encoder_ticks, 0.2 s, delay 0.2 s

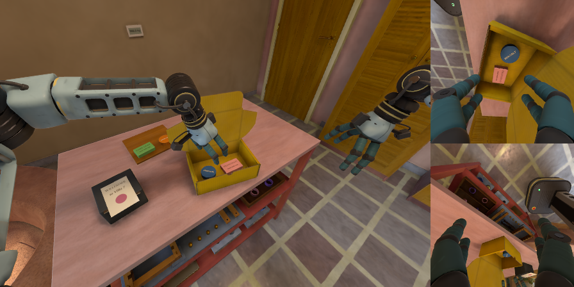R joints 107 52 -102 70 -63 90 19, 554 -298 164, 0 31 -95, -100 0 0, 112, tips 19 -66 131, 19 66 131, -19 66 131, -19 -66 131. L joints 117 40 -109 105 -78 65 112, 511 90 151, 26 -22 -94, 65 76 0, 70, tips 18 43 131, 19 -43 131, -19 -43 131, -19 42 131. Torso joints 622. Base. Head 10 41. Camera 137 14 510, 74 13 -66, 17 -99 0
3268,2635,892,2846,1327,3067,2261,112,19,-66,131,19,66,131,-19,66,131,-19,-66,131,3375,2500,806,3239,1160,2786,3319,70,18,43,131,19,-43,131,-19,-43,131,-19,42,131,622,0,0,2048,2159,2514

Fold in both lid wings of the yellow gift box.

3265,2633,892,2839,1328,3067,2257,112,19,-66,131,19,66,131,-19,66,131,-19,-66,131,3373,2495,806,3234,1160,2787,3319,70,18,43,131,19,-44,131,-19,-42,131,-19,42,131,622,4,-17,2076,2159,2514
